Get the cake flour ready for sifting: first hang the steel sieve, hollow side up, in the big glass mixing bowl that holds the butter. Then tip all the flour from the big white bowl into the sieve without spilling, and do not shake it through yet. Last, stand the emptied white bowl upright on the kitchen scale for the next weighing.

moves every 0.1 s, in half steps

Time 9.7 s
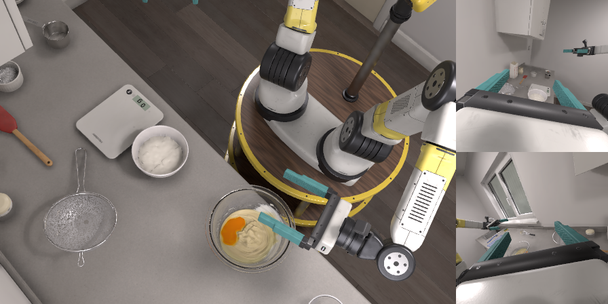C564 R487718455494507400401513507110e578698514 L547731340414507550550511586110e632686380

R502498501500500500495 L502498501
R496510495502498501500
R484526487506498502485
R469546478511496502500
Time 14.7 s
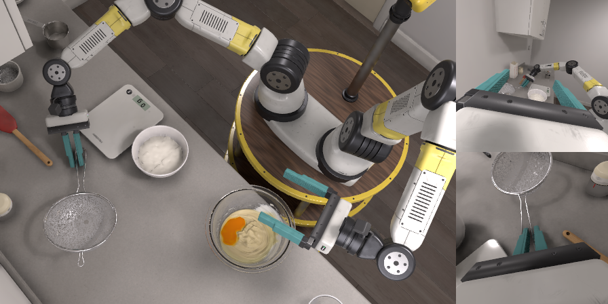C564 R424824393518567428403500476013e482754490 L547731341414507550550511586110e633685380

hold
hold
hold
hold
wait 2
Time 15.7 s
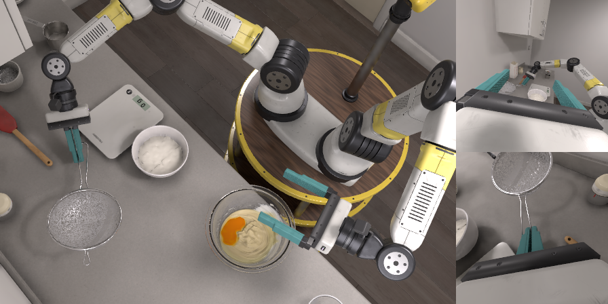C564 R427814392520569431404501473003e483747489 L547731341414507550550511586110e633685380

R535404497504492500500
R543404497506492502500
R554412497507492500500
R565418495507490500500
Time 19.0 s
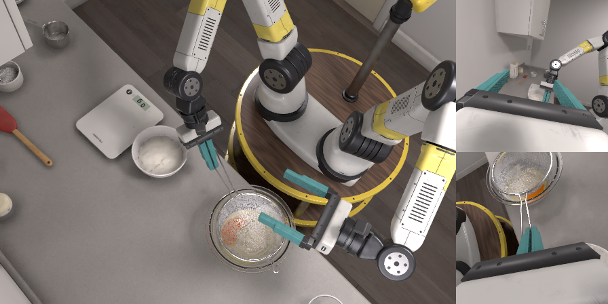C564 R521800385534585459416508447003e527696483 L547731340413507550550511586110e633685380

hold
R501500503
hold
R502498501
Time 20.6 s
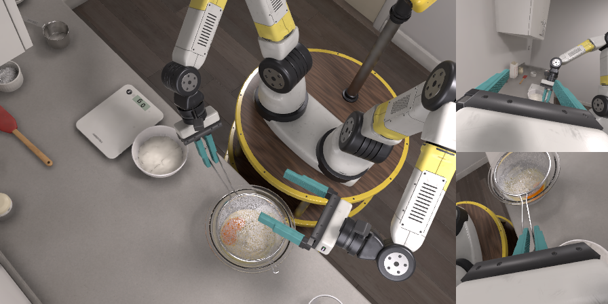C564 R519796388534584458415508447013e529695484 L547731340414507550550511586110e633685380

R481436533497506501500e546488532 L501502503500500500496
R482438539497512501500e535504556 L493510507499500497500
R483442541496518500500e522520581 L482518512499500494500
R483444548494524501511e532526587 L471530519498500489500
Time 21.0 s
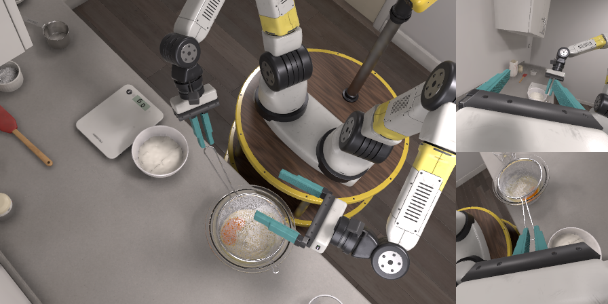C564 R514783396528583452410506457013e538695496 L544734342414510550551510586106e632686380

R481444555494528501500e550524585 L455548528496502483493
R481442559493530500526e560524580 L445562533496502481485
R478440560492532502500e566526571 L438568536495502478500
R478440560493532503540e569526563 L439568539495502478492
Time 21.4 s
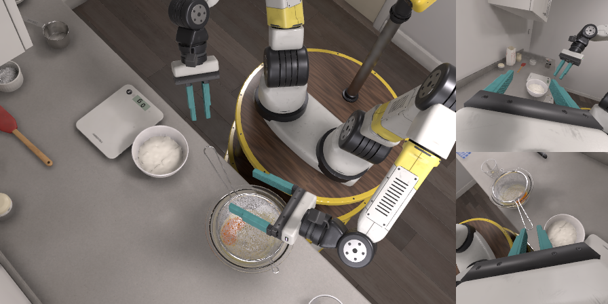C564 R509770409514581443402502479036e552701515 L531748349418524552554504584083e629686378

R478440560493532503531e571526553 L439570539495500478500
R481442559492532502525e570522543 L437570538494500477492
R482444557493530500500e565520532 L437570538494502477500
R483452548494526501508e554516520 L438568536495502478491
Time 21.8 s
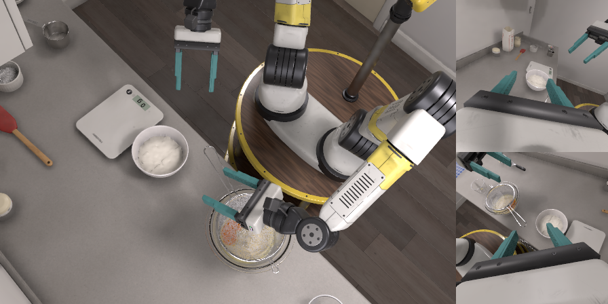C564 R504757421498578437400500503080e567707525 L517764358424539552556498583067e623687373

R487464535496520502500e538510511 L438568536495500478500
R493478522497512501500 L438570536494500477492
R498490511 L437568538494500477500
L437566538495500478494
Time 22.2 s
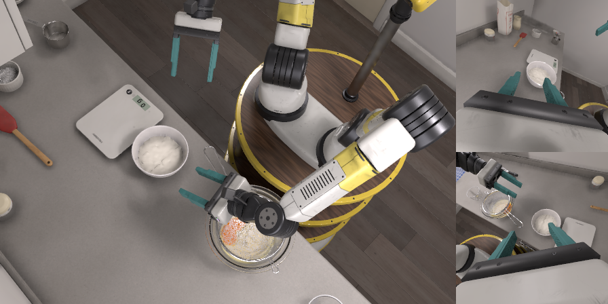C564 R503753425493576436401500511080e573708527 L504777365432552552556492582058e612691367

L436562540495502478500
R504500500 L435560541494502480496
L432554542496500481500
L431546544496500483500
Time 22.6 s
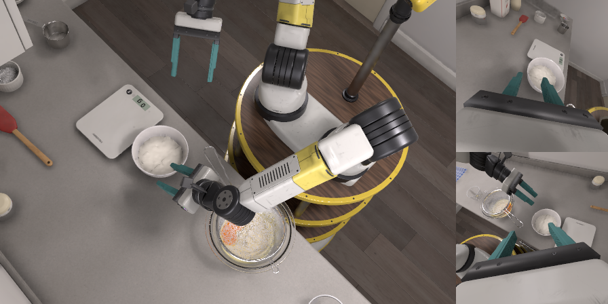C564 R503753425493576436401500511080e574708527 L487792375443564551555484582048e597696363

L431540544495500485500
L442532539496500488500
L458520528497500491500
L475510517499500494497
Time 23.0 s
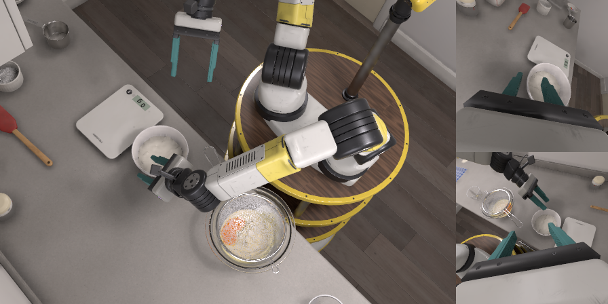C564 R503753425493576436401500511080e574708527 L475798382450570550554481582048e582701365

L491502506499500497497
L500498500
L504498500499500502497
hold
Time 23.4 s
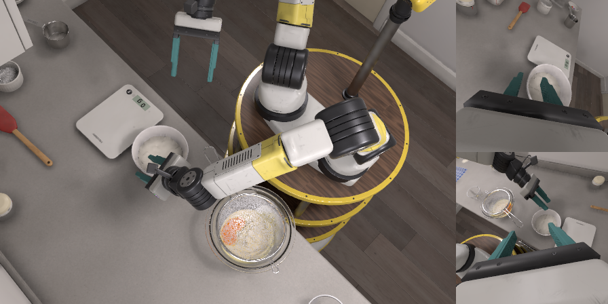C564 R503753425493576436401500511080e574708527 L475799383450571550554481582045e581702365

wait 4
R504498498 L506496499
hold
hold
hold
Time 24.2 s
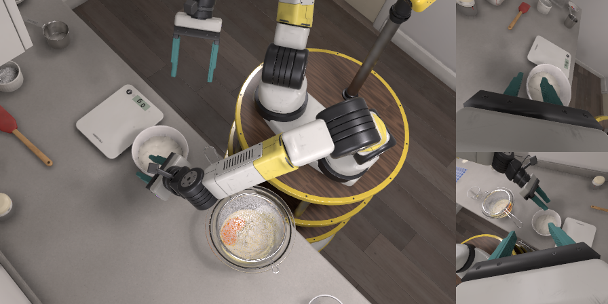C564 R503753425493576436401500511080e573708527 L475798383450571550554481582045e581702366

L497516505
L491534513
L489544517
L489544514
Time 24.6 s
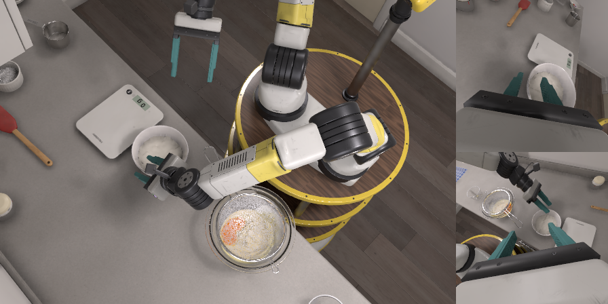C564 R503753425493576436401500511080e573708527 L473805385450571550555481582045e577705364

L491540511
L493530510
L498516506
hold
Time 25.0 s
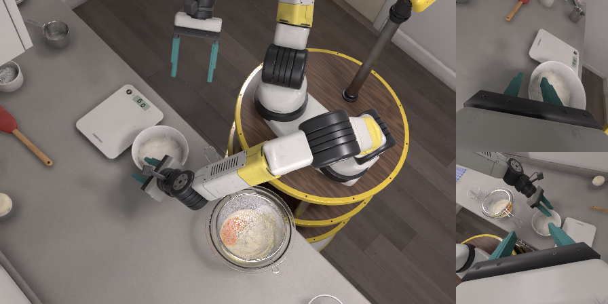C564 R503753425493576436401500511080e573708527 L471812387450571550555481582045e573708362

hold
L503498499502500501460
L503498499502500501460
L503500499500500500460
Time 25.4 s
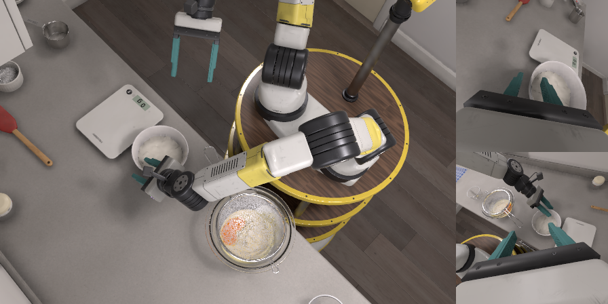C564 R503753425493576436401500511080e573708527 L471812387449570550555481582044e574709362

L502498501500500500460
L502498501500500500478
hold
hold
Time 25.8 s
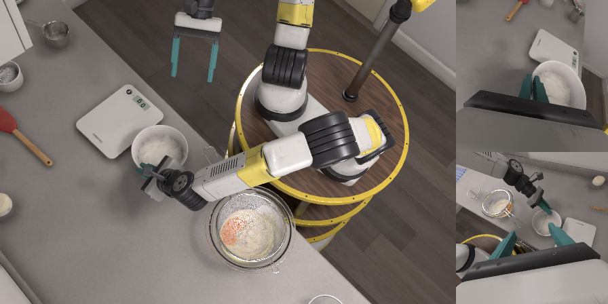C564 R503753425493576436401500511080e573708527 L471812387450570550555481581008e573709362

hold
hold
hold
hold
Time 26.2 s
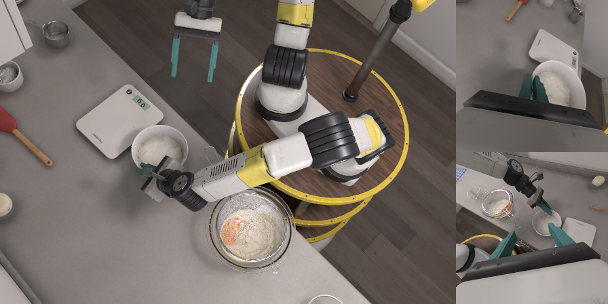C564 R503753425493576436401500511080e573708527 L471812387450570551555480581008e573709362

hold
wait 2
L504478498497502501500
L504452493497504501500
L506424487498508503500
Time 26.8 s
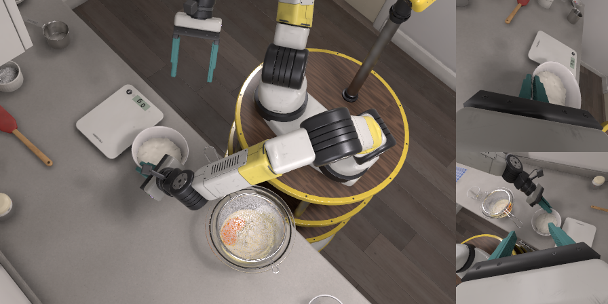C564 R503753425493576436401500511080e573708527 L471808386451571550556482581007e575707364

L509402487501512503500
L514390475500512504500
L519392467498514506500
L527404451496516509500
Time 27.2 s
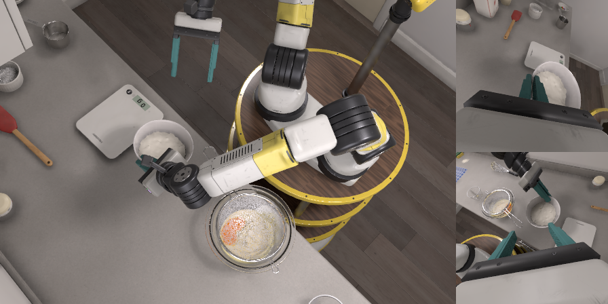C564 R503753425493576436401500511080e573708527 L473786381453571553564486575007e582700367

L535418435494516513500
L542438420494516517500
L549456413493516522500
L553470408493514522500
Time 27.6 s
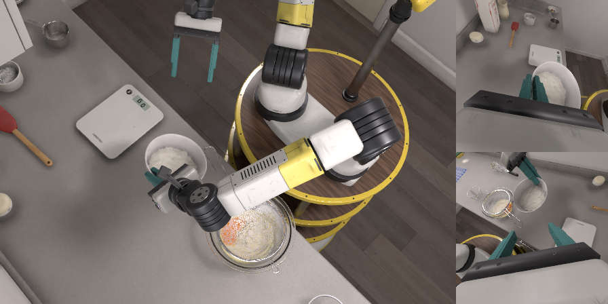C564 R503753425493576436401500511080e573708527 L482772364451568554574500567007e591698363

R504498500 L554476406491514521500
L554480406490514522500
L553480408490514522500
L551482409491514521500
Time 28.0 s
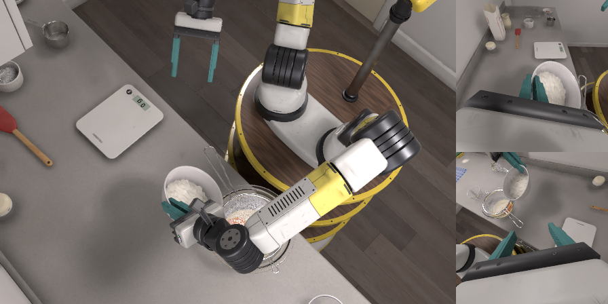C564 R503753425493576436401500511080e574708527 L493768344445563555579519558007e599699356

L548482414492514519500
L538486434495510516500
L528490456496506509500
L516494479500504504500
